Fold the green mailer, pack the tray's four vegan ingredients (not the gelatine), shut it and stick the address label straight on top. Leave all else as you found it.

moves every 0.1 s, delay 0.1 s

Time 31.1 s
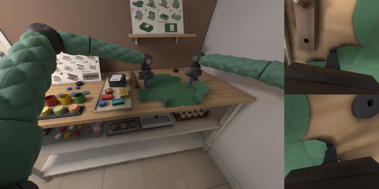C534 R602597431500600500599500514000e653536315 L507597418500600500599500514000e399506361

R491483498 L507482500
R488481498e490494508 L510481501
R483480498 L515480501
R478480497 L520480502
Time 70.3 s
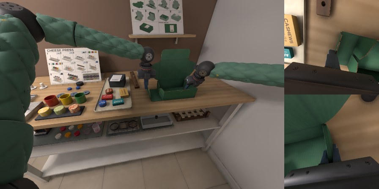C534 R586593411493587549599500515008e672529289 L508584394499600500599501516000e394493354

L466505494e473510493
L453510492e463514490
L456515492e467516491
L473524495e483517500
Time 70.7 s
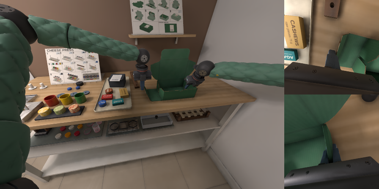C534 R586592411493587549599499515008e673529289 L495588392500600500599500516000e379497349

L489530498e498517508
L498520500
hold
L499498498
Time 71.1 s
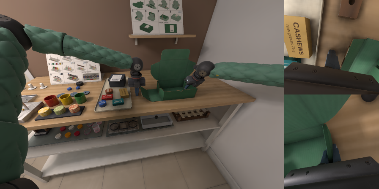C534 R586593411493587549599500515008e672529289 L490598391500600500599500516000e377501350

hold
hold
hold
L506498501
